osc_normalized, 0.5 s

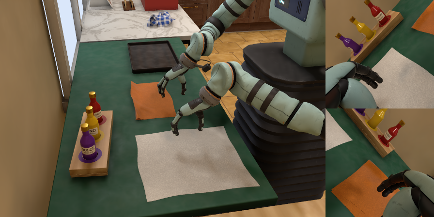R 432 -55 61, 1 -1 -100, 100 2 1, 62, tips 13 2 105, 18 76 105, 3 77 105. L 428 165 62, -1 1 -100, -100 -2 1, 61, tips 13 -2 105, 18 -76 105, 3 -76 105. Base. Camera 623 850 604, -14 -82 -55, -99 17 0

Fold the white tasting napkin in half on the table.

[-0.001, 0.007, 0.001, 0.000, 0.000, 0.000, -0.53, 0.000, 0.000, 0.000, 0.000, 0.000, 0.000, 0.000, 0.000, 0.000, -0.001, 0.007, -0.001, 0.000, 0.000, 0.000, -0.52, 0.000, 0.000, 0.000, 0.000, 0.000, 0.000, 0.000, 0.000, 0.000, 0.019, 0.788, 0.006]
